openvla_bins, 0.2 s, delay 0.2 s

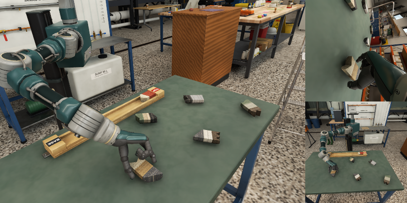R -29 197 622, 39 92 6, 73 -35 59, 49, tips 15 3 124, 15 90 125, 6 44 74, -10 40 66, -22 39 59. Base. Camera 504, -3 -87 -49

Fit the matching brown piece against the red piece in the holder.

128 128 128 128 128 128 106 128 135 128 128 121 128 128 128 128 128 128 128 128 128 128 128 128 128
